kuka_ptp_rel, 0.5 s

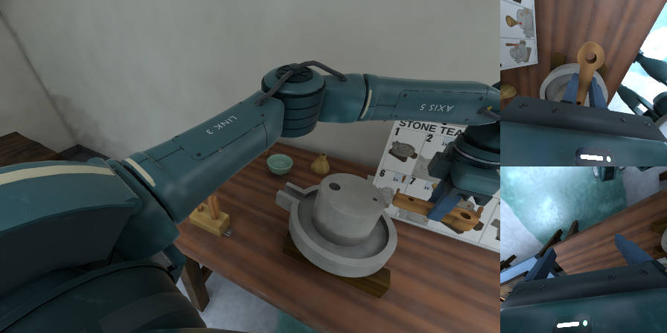R joints -7 109 26 121 -64 95 -142, 328 -352 309, 0 0 -100, 0 100 0, 110. L joints 99 2 -95 59 -79 90 -19, 537 -22 220, -1 -1 -100, -97 -26 1, 20. Torso joints 400. Base. Head 42 38. Camera 93 57 541, 58 53 -62, 68 -74 0

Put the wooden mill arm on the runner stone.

R: PTP_REL {A1 0.13, A2 -0.25, A3 -0.11, A4 -0.02, A5 -0.14, A6 0.13, A7 -0.10}
L: PTP_REL {A1 -3.33, A2 -0.84, A3 -1.74, A4 -0.29, A5 -2.03, A6 -3.25, A7 0.01}
L: GRIP(8.7)
